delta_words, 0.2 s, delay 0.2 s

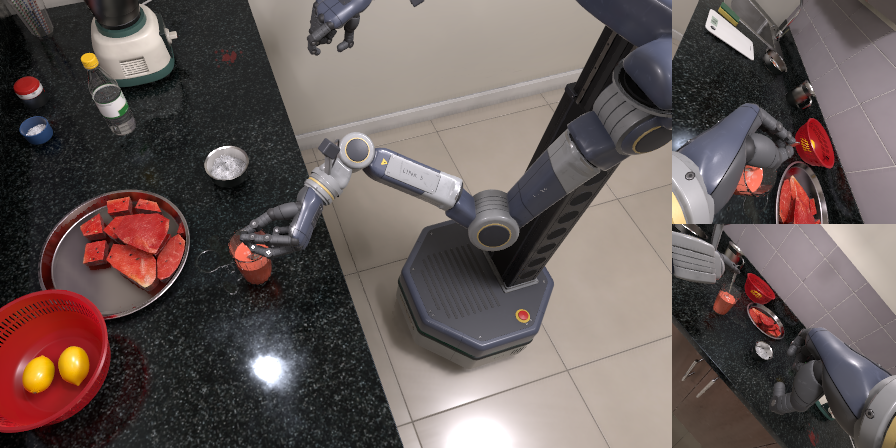R -24 700 841, -31 94 -13, -74 -33 -58, 29, tips 16 16 107, 16 77 108, 6 43 74, -10 40 66, -21 39 59. L -155 754 443, -97 14 -17, -20 -25 95, 0, tips 15 -39 124, 25 -50 126, 6 -52 125, -10 -43 56, -22 -42 51. Camera 954, -1 85 53, 100 1 0

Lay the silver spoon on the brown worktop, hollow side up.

R open 1t500500500i500500500m500500500r500500500l500500500 L left 7 up 40 away 20 tipnear 9 tipright 3t504481492i496511495m499508496r500501500l500500500
